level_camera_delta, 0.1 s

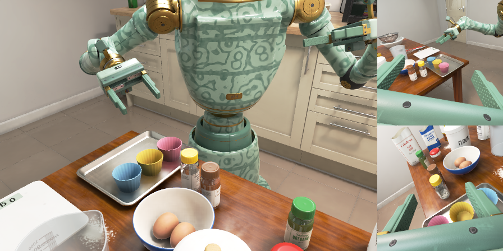R -126 283 636, 56 37 -74, -83 19 -53, 80. L 337 180 762, -97 7 -23, -19 36 91, 110. Camera 470, -1 49 87, 100 3 0

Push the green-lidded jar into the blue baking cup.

R536506473508506507500 L500500500
